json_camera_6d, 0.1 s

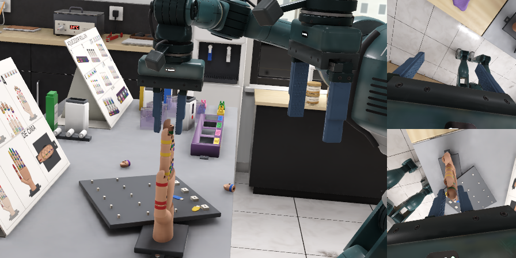R -45 -5 1070, -7 95 30, -99 -9 6, 27. L 152 -13 763, -7 96 27, -19 -27 94, 110. Base. Camera 512, 7 -96 -27
{"right": {"position": [-0.045, -0.005, 1.070], "rotation": [-0.080, 0.294, -0.952, -0.994, -0.091, 0.055], "gripper": 0.027}, "left": {"position": [0.152, -0.013, 0.763], "rotation": [-0.979, -0.011, -0.205, -0.194, -0.273, 0.942], "gripper": 0.110}, "base": [0.000, 0.000, 0.000]}

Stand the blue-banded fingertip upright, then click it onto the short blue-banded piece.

{"right": {"position": [-0.044, -0.017, 1.067], "rotation": [-0.080, 0.294, -0.952, -0.994, -0.092, 0.055], "gripper": 0.033}, "left": {"position": [0.152, -0.012, 0.763], "rotation": [-0.979, -0.011, -0.205, -0.194, -0.273, 0.942], "gripper": 0.110}, "base": [0.000, 0.000, 0.000]}
